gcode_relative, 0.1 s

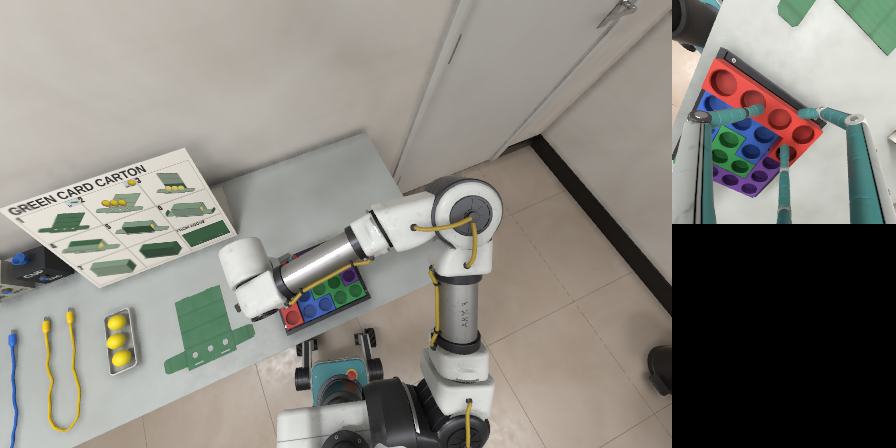R 409 135 868, 2 -2 -100, 92 39 1, 63, tips 0 -40 198, 24 16 197, -38 23 199. Base. Camera 275 -9 1639, 36 -4 -93, -11 -99 0

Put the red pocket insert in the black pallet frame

G91 G1 X0.0 Y-0.8 Z-2.2 A0.0 B0.0 C0.0 S47.9
